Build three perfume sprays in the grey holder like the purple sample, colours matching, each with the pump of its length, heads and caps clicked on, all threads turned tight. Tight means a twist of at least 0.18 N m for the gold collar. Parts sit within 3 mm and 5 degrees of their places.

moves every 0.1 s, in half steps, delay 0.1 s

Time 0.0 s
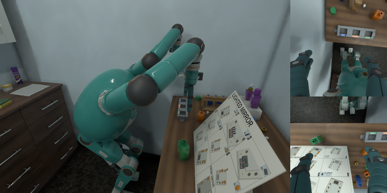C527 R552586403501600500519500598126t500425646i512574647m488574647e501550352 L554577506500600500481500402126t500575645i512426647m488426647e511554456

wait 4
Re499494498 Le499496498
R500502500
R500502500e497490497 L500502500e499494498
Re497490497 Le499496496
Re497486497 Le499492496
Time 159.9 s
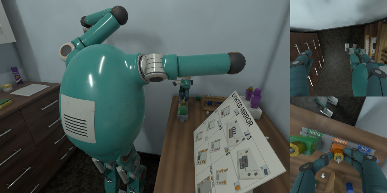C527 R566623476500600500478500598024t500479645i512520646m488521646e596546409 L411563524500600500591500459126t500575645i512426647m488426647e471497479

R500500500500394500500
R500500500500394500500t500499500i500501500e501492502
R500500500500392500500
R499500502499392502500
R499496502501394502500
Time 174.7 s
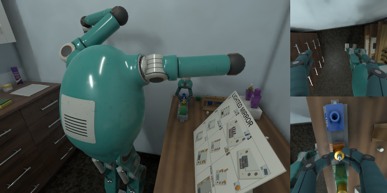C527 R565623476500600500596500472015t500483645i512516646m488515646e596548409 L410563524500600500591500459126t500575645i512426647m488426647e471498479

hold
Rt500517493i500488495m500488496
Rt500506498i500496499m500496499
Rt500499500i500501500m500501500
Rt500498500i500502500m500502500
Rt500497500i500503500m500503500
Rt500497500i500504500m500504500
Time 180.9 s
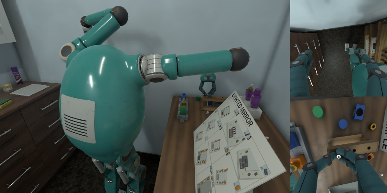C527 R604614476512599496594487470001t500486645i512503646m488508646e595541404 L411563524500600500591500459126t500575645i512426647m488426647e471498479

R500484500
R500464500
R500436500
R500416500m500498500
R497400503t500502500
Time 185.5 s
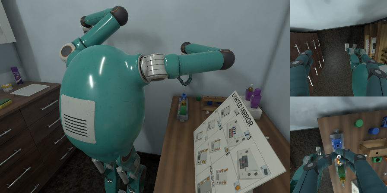C527 R570602496504600498595495470000t500487645i512500645m488507646e594547427 L411563524500600500591500459126t500575645i512426647m488426647e471498479

R500512500
R500510500
R498510499
R498512499
R500512500
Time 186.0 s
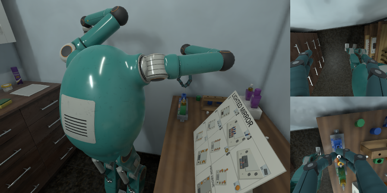C527 R570605496504600498595495470000t500487645i512500645m488507646e594548426 L411563524500600500591500459126t500575645i512426647m488426647e471498479

R500512500
R500512500
R500510500
R500510500
R500510500
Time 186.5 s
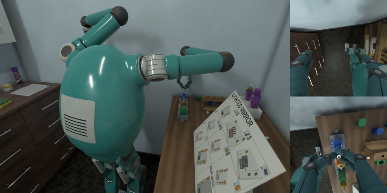C527 R570608496504600498595495470000t500487645i512500645m488507646e594549426 L411563524500600500591500459126t500575645i512426647m488426647e471498479

R500512500
R500512500
R500512500
R502510501
R502510501
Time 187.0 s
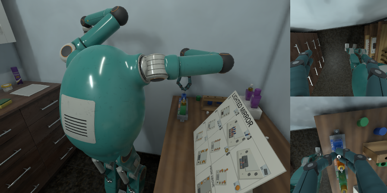C527 R570611496504600498595495470000t500487645i512500645m488507646e594551427 L411563524500600500591500459126t500575645i512426647m488426647e471498479

R500510500
R500512500
R500512500
R500512500
R500510500
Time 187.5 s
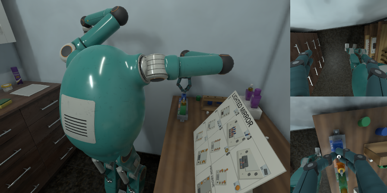C527 R570614496504600498595495470000t500487645i512500645m488507646e594552427 L411563524500600500591500459126t500575645i512426647m488426647e471498479

R500510500
R500508500
R498508499
R498506499
R500506500
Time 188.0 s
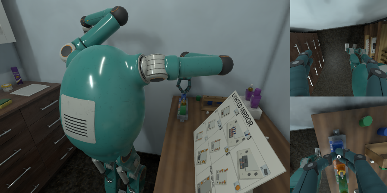C527 R570617496504600498595495470000t500487645i512500645m488507646e594553427 L411563524500600500591500459126t500575645i512426647m488426647e471498479

R501508498
R500500500t500502499m500498500
hold
hold
hold
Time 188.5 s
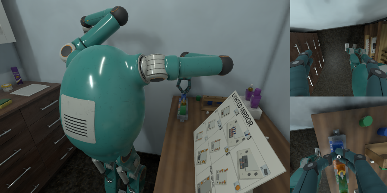C527 R570617496504600498595495470000t500487645i512500645m488506646e594553427 L411563524500600500591500459126t500575645i512426647m488426647e471498479

hold
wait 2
Rt500501500i500502501m500500499
Rt500498500i500509501m500505500
Rt500495500i500513501m500509500
Rt500495501i500514501m500510501
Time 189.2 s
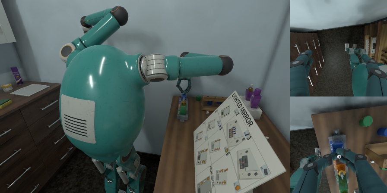C527 R570617496504600498595495470002t500487645i512503645m488509646e594553427 L411563524500600500591500459126t500575645i512426647m488426647e471498479

Ri500515502m500509501
Ri500513502m500507501
Rt500499500i500507501m500503500
Ri500501500m500499500
Ri500498500
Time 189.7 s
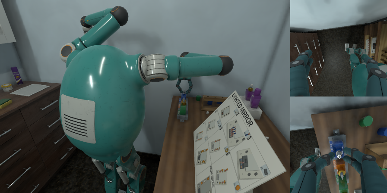C527 R570617496504600498595495470020t500482646i512520647m488519647e594553427 L411563524500600500591500459126t500575645i512426647m488426647e471498479

hold
Ri500498500
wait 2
R500486500
R501468498
R509442498500494500500
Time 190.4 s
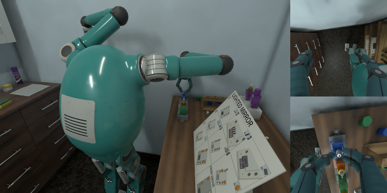C527 R570615496504600498595496470018t500482646i512517647m488517647e594553427 L411563524500600500591500459126t500575645i512426647m488426647e471498479

R523420494499486502500t500499500i500501500m500501500
R557432489499466502500t500492500i500508500m500508500
R593468481498442501500
R615496477497426503500
R622504474499422504500
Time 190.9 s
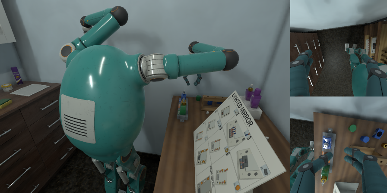C527 R585601492503600499600497501030t500475646i512523647m488523647e595546420 L410563524500600500591500459126t500575645i512426647m488426647e471498479

R622508474499422502500
R620508474499420502500
R619508476499420502500e500496492
R621508476500420500500
R619510476500422500500
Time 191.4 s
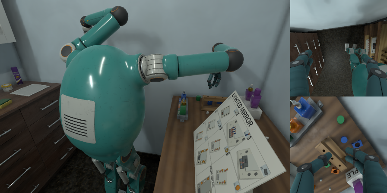C527 R617603485501600499575500567034t500474646i512525647m488525647e596545413 L410563524500600500591500459126t500575645i512426647m488426647e471498479

R617520475499422502500
R608542479500428500500
R592568483500440500500
R565590485500456500500
R538600492501474498500
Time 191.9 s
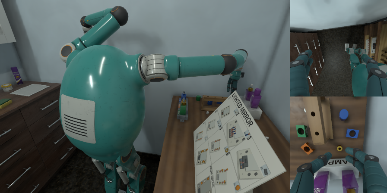C527 R645614479499600500522500598034t500474646i512525647m488525647e595551422 L411563524500600500591500459126t500575645i512426647m488426647e471498479

R518586497501488498500
R506562500501496498500
R501534502
hold
hold
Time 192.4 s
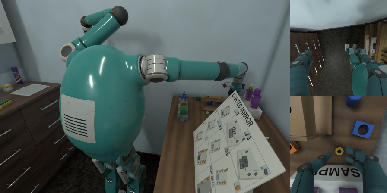C527 R648631478500600500514500599034t500474646i512525647m488525647e593561429 L411563524500600500591500459126t500575645i512426647m488426647e471498479

R500500500
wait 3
R500502500
R500506500
R498512499
R498512499
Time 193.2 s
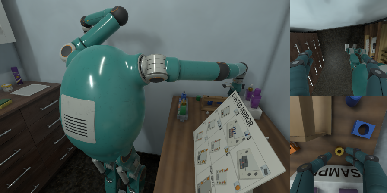C527 R648632478500600500514500599034t500474646i512525647m488525647e593562429 L411563524500600500591500459126t500575645i512426647m488426647e471498479

R500510500
R500510500
R500512500
R500512500
R500512500
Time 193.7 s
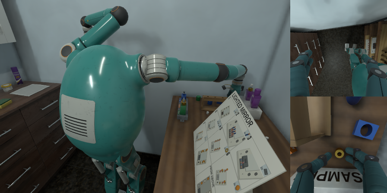C527 R648635478500600500514500599034t500474646i512525647m488525647e592563430 L411563524500600500591500459126t500575645i512426647m488426647e471498479

R500510500
R500510500
R500508500
R500508500
R501506498
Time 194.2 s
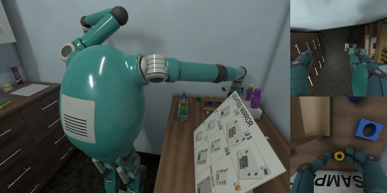C527 R648638478500600500514500599034t500474646i512525647m488525647e592565431 L411563524500600500591500459126t500575645i512426647m488426647e471498479

R501508498
R500500500
hold
hold
hold
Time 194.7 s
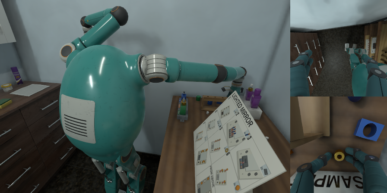C527 R648638478500600500514500599033t500474645i512525647m488525647e591565431 L411563524500600500591500459126t500575645i512426647m488426647e471498479

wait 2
R501498498
R499496498t500504500i500496500m500496500
Rt500505500i500495500m500495500
Rt500505500i500494500m500495500
Rt500505500i500494500m500495500
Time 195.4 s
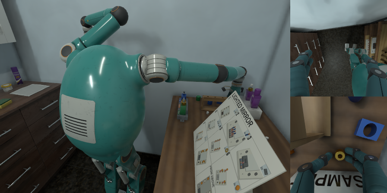C527 R648637478500600500514500599028t500477645i512522647m488522647e592565430 L411563524500600500591500459126t500575645i512426647m488426647e471498479

Rt500505500i500494500m500495500
Rt500501500i500499500m500499500
Rt500504499i500496499m500496499
Rt500509496i500493497m500493497
Rt500513495i500490496m500490496
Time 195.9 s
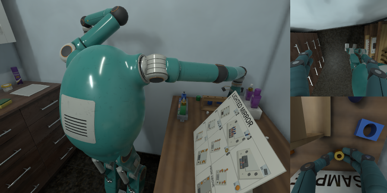C527 R648637478500600500514500599019t500481645i512517647m488518647e592565430 L411563524500600500591500459126t500575645i512426647m488426647e471498479

Rm500491497
Rt500512496i500491497m500491497
hold
hold
R500482500
R499460502
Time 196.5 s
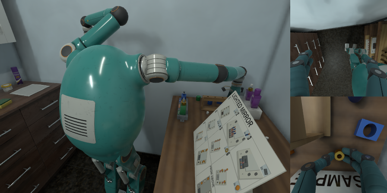C527 R648637478500600500514500599016t500483645i512516646m488517646e592565430 L411563524500600500591500459126t500575645i512426647m488426647e471498479

R498432501500494500500
R489412501500486500500
R474396505500468500500
R458396509500450500500
R438416512499428502500
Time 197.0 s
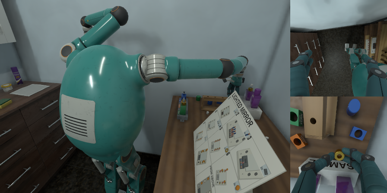C527 R645618479500600500502500600016t500483645i512516646m488517646e595555423 L411563524500600500591500459126t500575645i512426647m488426647e471498479

R427438516499410502500e505462466
R420462517499402502500
R420478517499402502500
R418488516499402502500
R420490517499402502500
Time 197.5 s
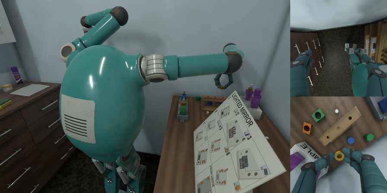C527 R626603483500600500429500571016t500483645i512516646m488517646e596547414 L411563524500600500591500459126t500575645i512426647m488426647e471498479

R420490517499402502500
R420488519499402502500
R420490519499402502500e498494506
R420490517499402502500
R420490517502402501500
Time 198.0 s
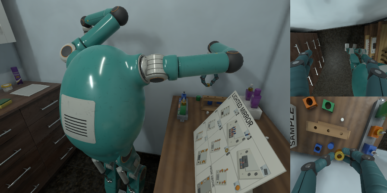C527 R605600488500600500401500488016t500483645i512516646m488517646e596546414 L411563524500600500591500459126t500575645i512426647m488426647e471498479

R420492517501402502500
R420488517499402502500
R420488519500400500500
R420490517500402500500
R423498515499406502500e494506536
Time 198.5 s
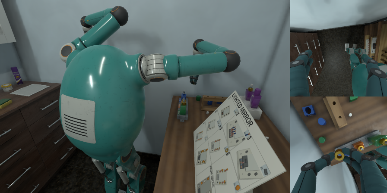C527 R583597493500600500450500414016t500483645i512516646m488517646e595547419 L411563524500600500591500459126t500575645i512426647m488426647e471498479

R435526515499420502500
R453556512499440502500
R476562504499468502500
R492546500
R498526499
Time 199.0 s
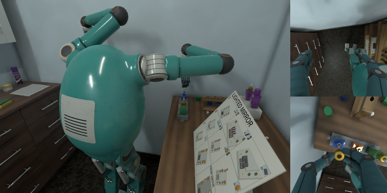C527 R569606496500600500510500401016t500483645i512516646m488517646e594552426 L411563524500600500591500459126t500575645i512426647m488426647e471498479

R500510500500500500500
hold
hold
hold
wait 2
R502500501
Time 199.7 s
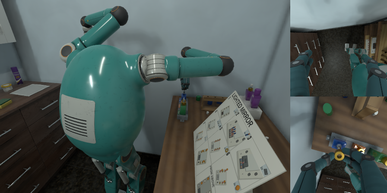C527 R569609496500600500511500401016t500483645i512516646m488517646e594554426 L411563524500600500591500459126t500575645i512426647m488426647e471498479

R506502500
R510504501
R510504501
R506506500
R502510501
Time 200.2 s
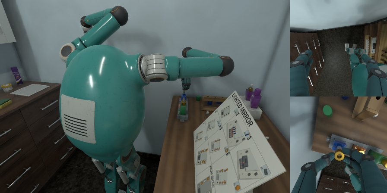C527 R571610496500600500511500401016t500483645i512516646m488517646e594554425 L411563524500600500591500459126t500575645i512426647m488426647e471498479

R500512500
R500512500
R500510500
R500510500
R500510500
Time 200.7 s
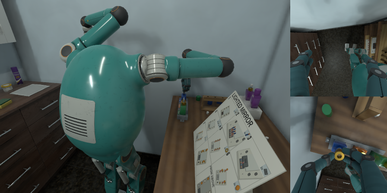C527 R571613496500600500511500401016t500483645i512516646m488517646e594555425 L411563524500600500591500459126t500575645i512426647m488426647e471498479

R500512500
R500512500
R500512500
R500510500
R500510500
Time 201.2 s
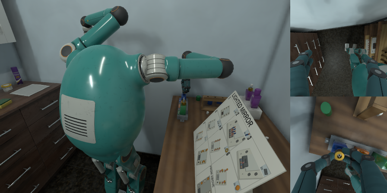C527 R571616496500600500511500401016t500483645i512516646m488517646e594557425 L411563524500600500591500459126t500575645i512426647m488426647e471498479

R500510500
R500510500
R500508500
R500506500
R500506500
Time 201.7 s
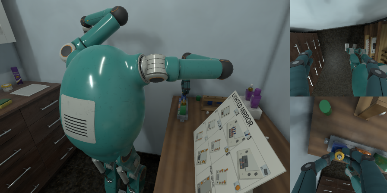C527 R571618496500600500511500401016t500483645i512516646m488517646e594558425 L411563524500600500591500459126t500575645i512426647m488426647e471498479

R500508500
R500500500
hold
hold
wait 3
R500500500500502500500t500513495i500490497m500490497
